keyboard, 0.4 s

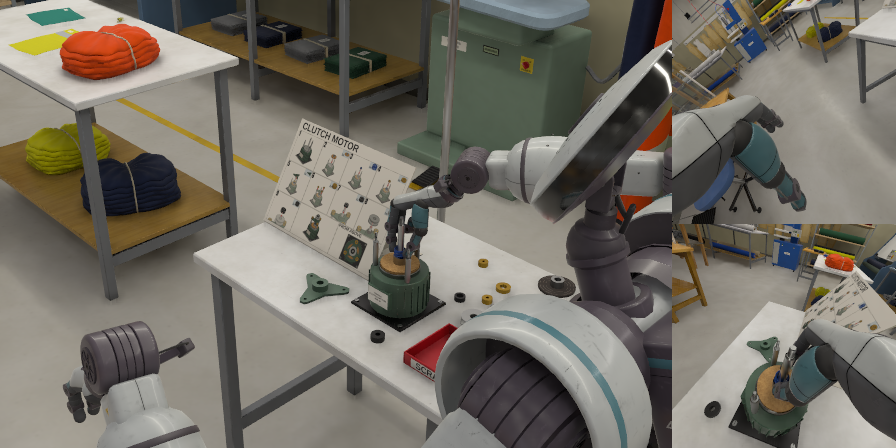R 144 1008 1666, -24 94 -24, -69 1 73, 11, tips 23 34 154, 23 77 155, 9 55 81. L -349 923 982, 0 100 0, 69 0 -73, 119, tips 21 13 152, 30 -130 154, 6 -130 154. Base. Camera 1924, 0 49 87, 100 0 0

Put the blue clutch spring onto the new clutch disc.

R> r3 z2 thumb 0 -9 2 index -1 8 1
